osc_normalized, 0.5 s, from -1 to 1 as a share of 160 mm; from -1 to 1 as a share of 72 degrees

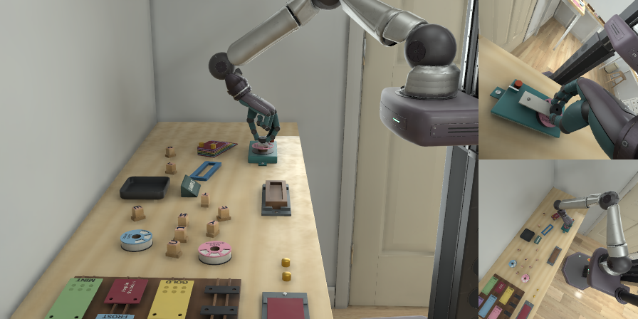R 421 -277 67, 0 0 -100, -98 20 0, 17, tips 15 30 124, 24 61 125, 5 62 126, -10 43 56, -22 42 51. Base. Camera 580 1262 516, -5 -95 -32, -100 6 -1

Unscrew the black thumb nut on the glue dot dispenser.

[0.000, 0.006, 0.006, 0.000, 0.002, -0.319, 0.29, -0.001, -0.167, 0.039, 0.002, 0.117, 0.020, 0.000, 0.107, 0.026, 0.001, -0.002, 0.020, 0.000, 0.000, 0.000, 0.000, 0.000, 0.000]
